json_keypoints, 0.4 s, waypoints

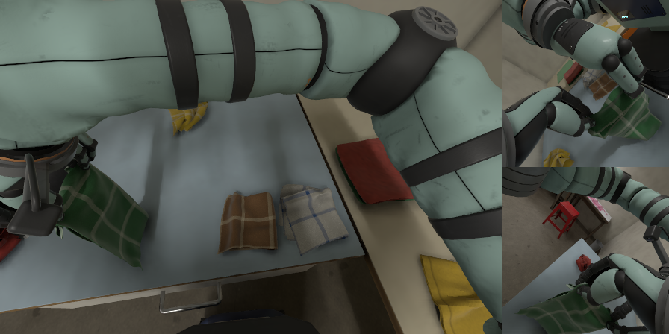R 338 218 323, 0 2 -100, -6 100 2, 0, tips 11 38 102, 20 45 104, 4 47 104. L 422 223 323, 0 -2 -100, -6 100 -2, 0, tips 14 -37 103, 17 -48 106, 5 -45 104. Base. Head -5 38. Camera 227 -5 566, 57 -7 -82, -8 -100 3
{"right": {"points": [338.6, 215.1, 443.5, 338.9, 207.5, 323.3, 337.6, 227.5, 323.7], "thumb": [11.4, 37.5, 101.7], "index": [19.6, 45.4, 103.9], "middle": [4.3, 47.2, 104.2]}, "left": {"points": [421.7, 225.5, 442.9, 421.2, 232.9, 322.7, 422.4, 213.0, 323.1], "thumb": [14.1, -36.8, 103.0], "index": [17.1, -48.1, 105.5], "middle": [4.7, -45.0, 104.1]}, "base": [0.0, 0.0, 0.000], "head": [-0.087, 0.664]}

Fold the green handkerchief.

{"right": {"points": [340.0, 189.7, 433.9, 340.7, 182.3, 313.7, 339.5, 202.3, 314.1], "thumb": [16.7, 60.0, 88.8], "index": [16.8, 29.2, 95.1], "middle": [4.3, 37.9, 99.8]}, "left": {"points": [423.2, 201.9, 432.7, 422.7, 208.6, 312.5, 423.9, 188.7, 313.0], "thumb": [17.0, -63.6, 87.8], "index": [16.4, -26.4, 95.0], "middle": [4.4, -37.0, 99.8]}, "base": [-0.2, -0.4, -0.001]}
